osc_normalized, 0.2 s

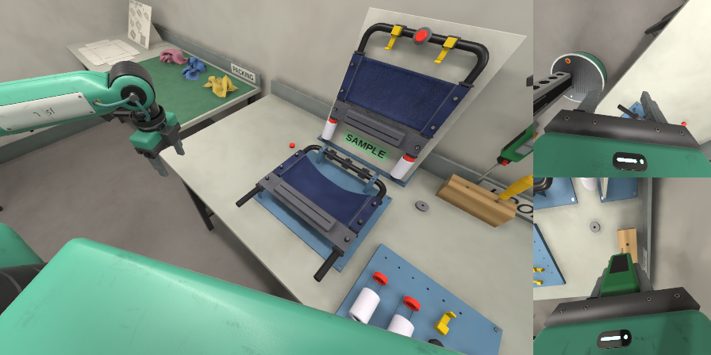R 709 -546 1079, -1 1 -100, 90 -44 -1, 42. L 431 368 1050, 0 0 -100, 100 -1 0, 72. Base. Head 15 51. Camera 129 19 1449, 61 16 -78, 26 -97 0

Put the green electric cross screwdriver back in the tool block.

[0.060, -0.075, -0.093, -0.002, 0.010, -0.047, 0.42, 0.000, 0.000, 0.000, 0.000, 0.000, 0.000, -0.31, 0.000, 0.000, 0.000, 0.000, 0.000]
